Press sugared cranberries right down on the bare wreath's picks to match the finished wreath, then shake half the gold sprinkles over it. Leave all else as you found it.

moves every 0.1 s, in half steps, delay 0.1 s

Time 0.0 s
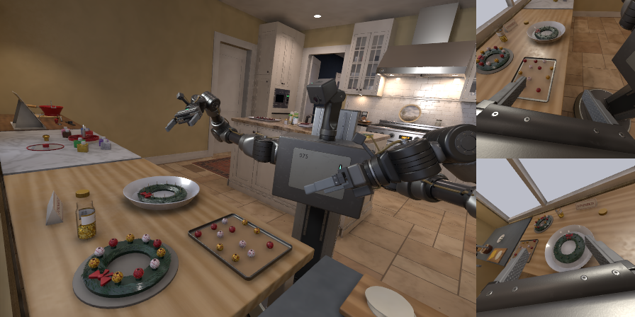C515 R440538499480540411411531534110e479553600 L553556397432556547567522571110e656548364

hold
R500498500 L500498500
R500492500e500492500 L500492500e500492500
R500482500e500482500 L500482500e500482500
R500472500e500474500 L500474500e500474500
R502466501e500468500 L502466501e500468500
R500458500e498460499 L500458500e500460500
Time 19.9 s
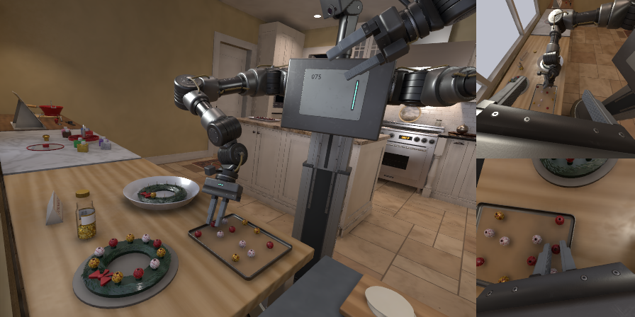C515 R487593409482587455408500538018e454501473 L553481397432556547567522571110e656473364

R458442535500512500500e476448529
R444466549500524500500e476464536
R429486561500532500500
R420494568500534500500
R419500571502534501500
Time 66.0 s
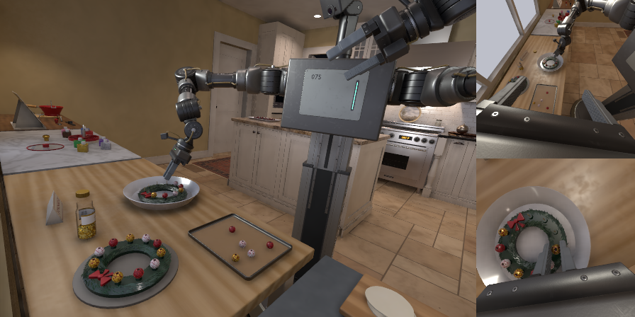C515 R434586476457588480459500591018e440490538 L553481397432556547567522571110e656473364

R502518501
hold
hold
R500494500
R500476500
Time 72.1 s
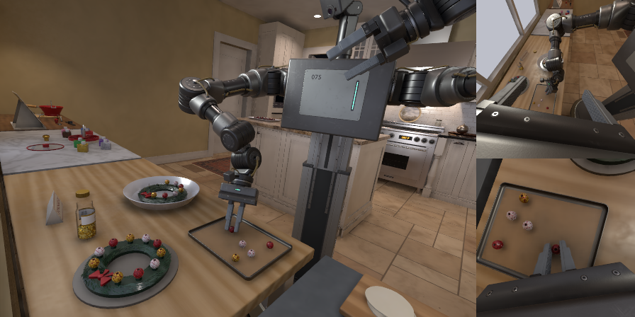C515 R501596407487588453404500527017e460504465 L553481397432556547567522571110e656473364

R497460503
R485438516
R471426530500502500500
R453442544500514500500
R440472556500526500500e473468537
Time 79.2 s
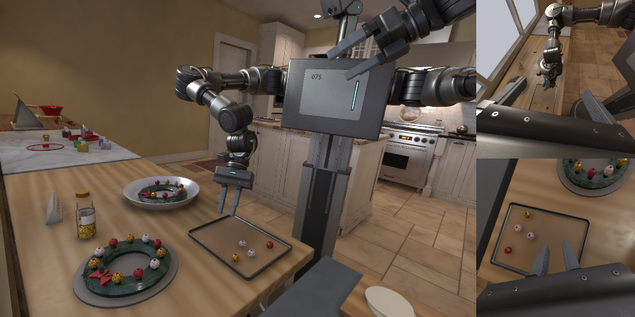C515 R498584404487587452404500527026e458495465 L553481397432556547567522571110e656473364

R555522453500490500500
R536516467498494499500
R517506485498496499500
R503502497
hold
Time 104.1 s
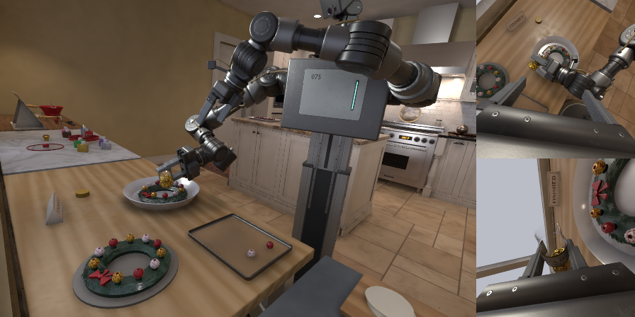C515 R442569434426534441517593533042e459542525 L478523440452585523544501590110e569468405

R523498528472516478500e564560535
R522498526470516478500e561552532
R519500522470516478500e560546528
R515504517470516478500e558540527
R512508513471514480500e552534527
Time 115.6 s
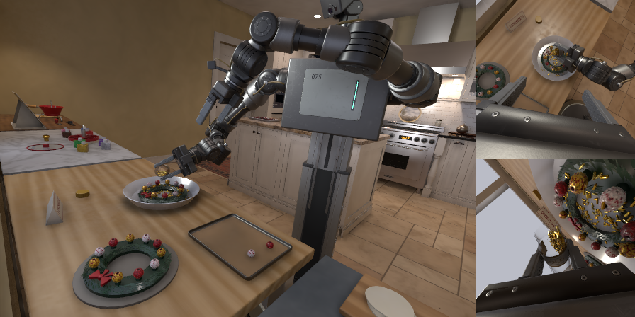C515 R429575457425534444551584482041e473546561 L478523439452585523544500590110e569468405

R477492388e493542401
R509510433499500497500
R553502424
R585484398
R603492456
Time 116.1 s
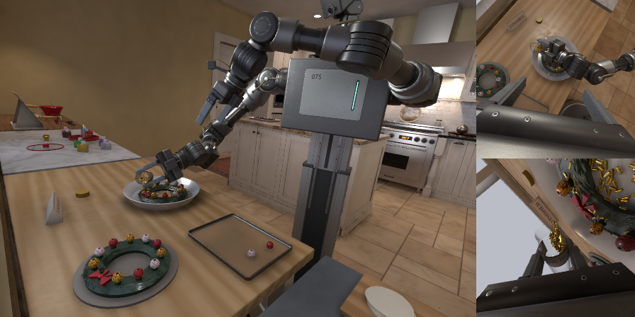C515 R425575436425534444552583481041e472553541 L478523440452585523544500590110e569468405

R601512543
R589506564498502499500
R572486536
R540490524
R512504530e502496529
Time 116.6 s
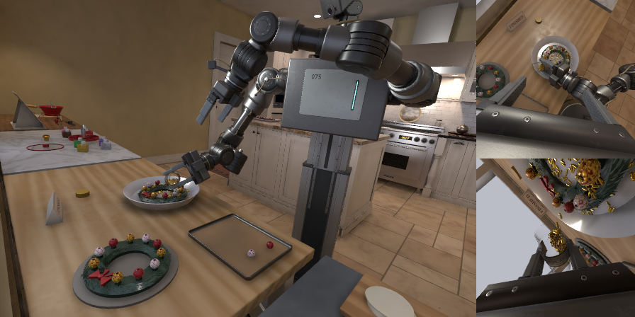C515 R448573437425534443553582480041e489566535 L478523441452585523544501590110e569468405

R498508527e488488532
hold
hold
hold
hold
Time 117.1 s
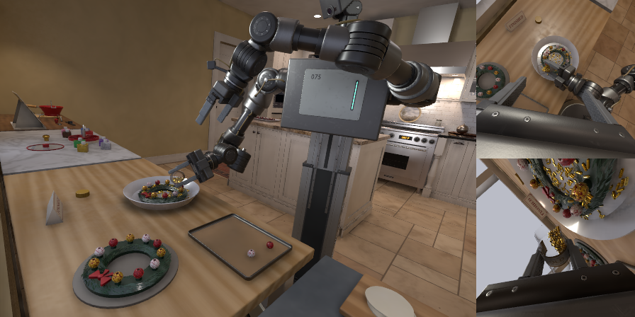C515 R449574442425534444553583480041e489565540 L478523440452585523544501590110e569468405

hold
hold
hold
hold
hold
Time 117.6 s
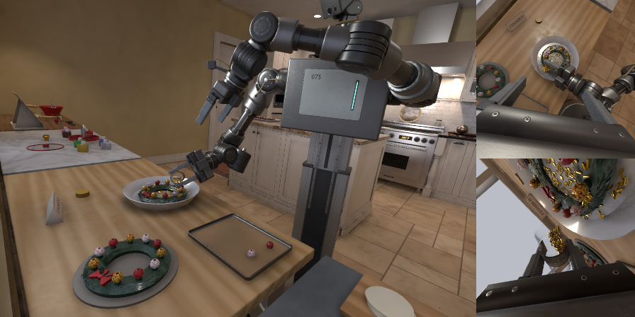C515 R449574442425534444553583480041e489565540 L478523440452585523544501590110e569468405

hold
R500498500505498504500
R500496500510494508500
R502490501516492513500e509506499
R502486501523490518500e522512498
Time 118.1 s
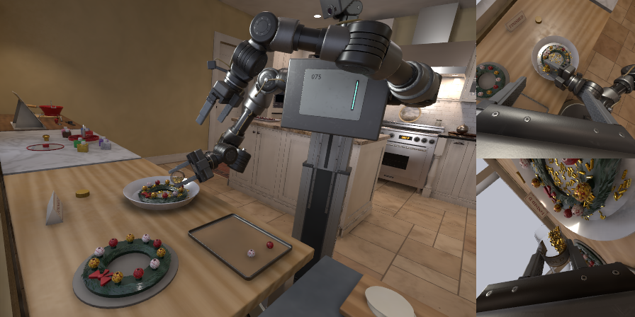C515 R449574442425534444551585484041e489565540 L478523440452585523544501590110e569468405

R501484498528488522500e517510494
R498484495530486522500e501502492
R492488488530486522500
R486492482529486524500
R480496475529484524500
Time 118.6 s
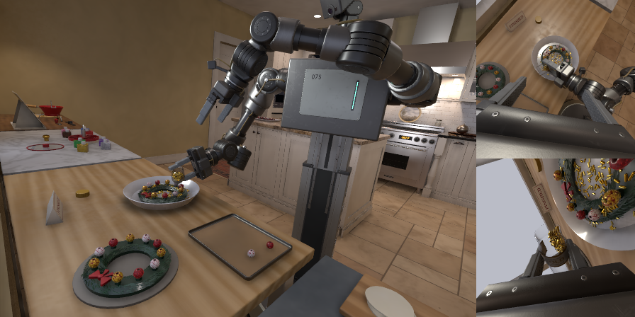C515 R449570441425534444535593510041e491566538 L478523440452585523544501590110e569468405

R475498471529484524500
R472500468530484522500
R471500465530482522500
R471500465530482522500
R471500465530484522500
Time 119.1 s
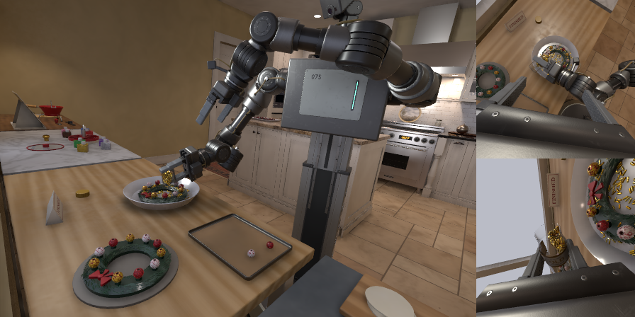C515 R442570433426533442512592538041e482562534 L478523440452585523544501590110e569468405

R469502462530484522500
R466502459529482524500
R465502458527482523500
R463504458527482523500
R465504458527484523500
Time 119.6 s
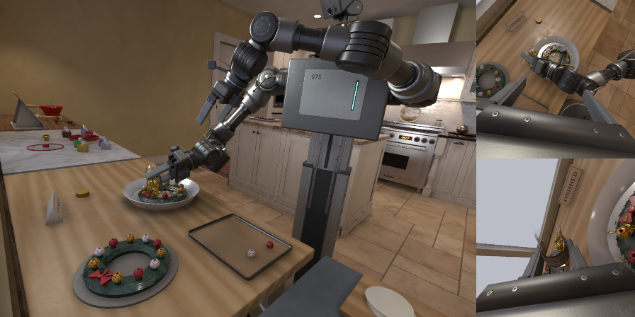C515 R434570423427533440486579560041e473556529 L478523440452585523544501590110e569468405

R465504457527482523500
R463504456527482523500
R462504455527482525500
R460504453527482525500
R459506450527482525500
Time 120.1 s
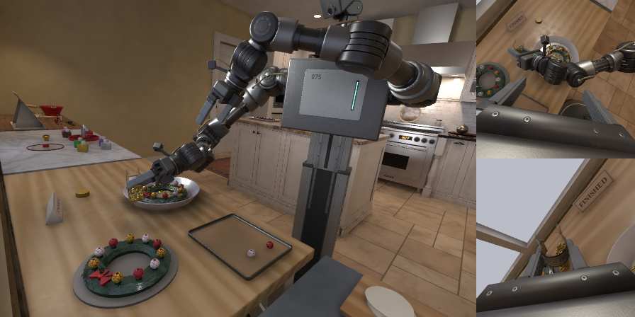C515 R424572412429533437461556573041e466550522 L478523440452585523544501590110e569468405

R459506450527482523500
R459506450527482523500
R459506450527482523500
R459506450527482525500
R460506453527482525500
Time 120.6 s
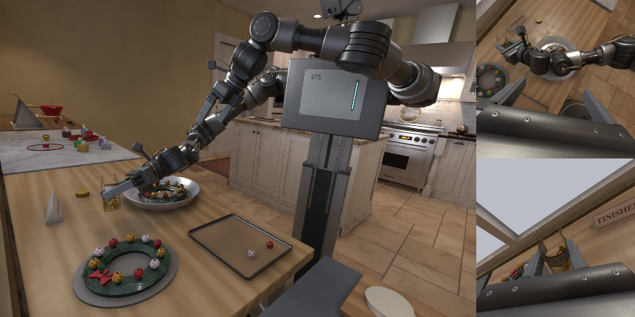C515 R413574399432533434440527575041e462544510 L478523440452585523544501590110e569468405

R464512454525482525500
R473532464519488518500
R480550475513492511500
R490556487
R497546497
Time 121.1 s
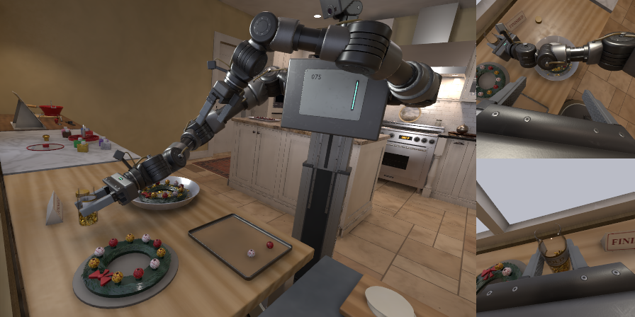C515 R404580389435534432428501570041e462541497 L478523440452585523544501590110e569468405

R502532501
R502518501
hold
R502502501
hold
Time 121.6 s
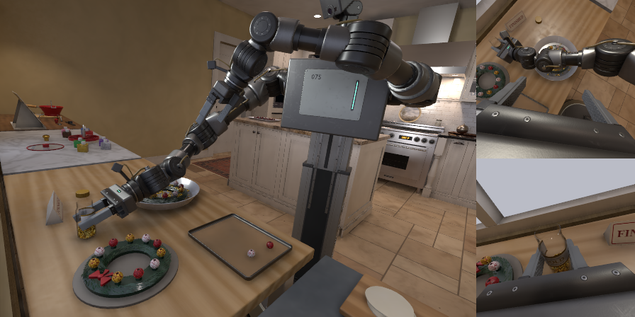C515 R404588388435534432428501569041e465543494 L478523440452585523544501590110e569468405

hold
R500500500
hold
hold
R500498500500500500529
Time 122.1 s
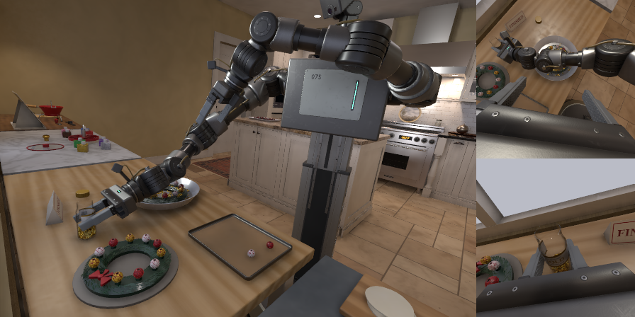C515 R404588388435534432428501569041e465543494 L478523440452585523544501590110e569468405

hold
hold
R502500501
hold
hold
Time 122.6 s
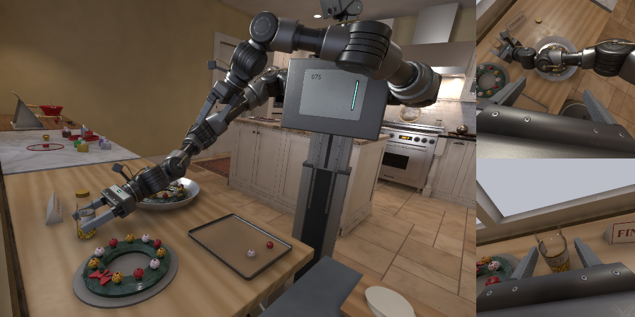C515 R404588388435534432428501569070e465543494 L478523440452585523544501590110e569468405

R506496507
R517492517
R531482531
R544470547
R552452554
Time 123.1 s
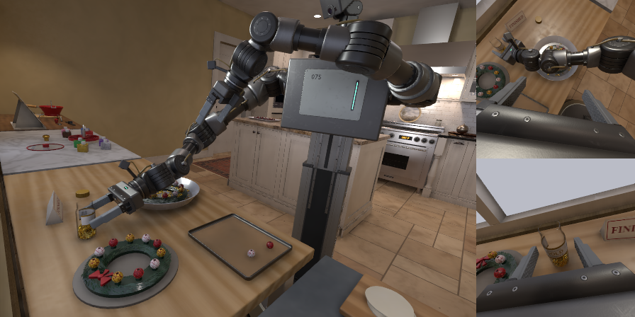C515 R408585393435534432428501569070e463544499 L478523440452585523544500590110e569468405

R553436553
R545424545
R537422538
R529432530
R520450521
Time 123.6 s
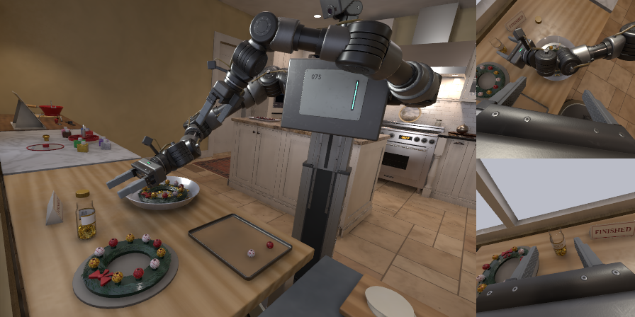C515 R420569405435534432428501569070e457539517 L478523440452585523544500590110e569468405

R511470511
hold
R500496500
hold
hold
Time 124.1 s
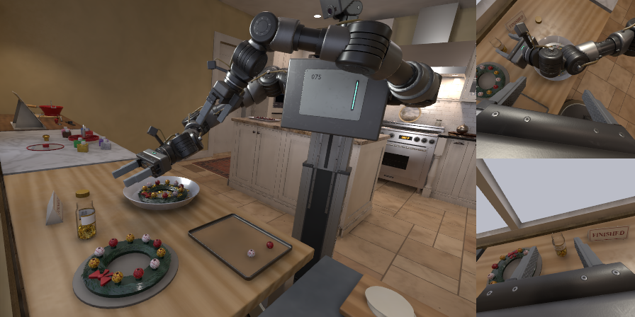C515 R422564407435534432428501569070e455536521 L478523440452585523544500590110e569468405

hold
hold
hold
hold
hold
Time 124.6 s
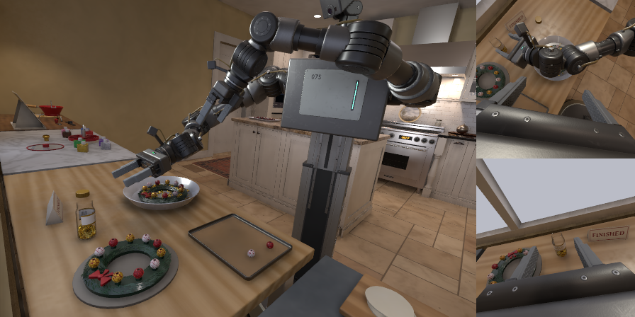C515 R422563407435534432428501569070e455536521 L478523440452585523544501590110e569468405

done
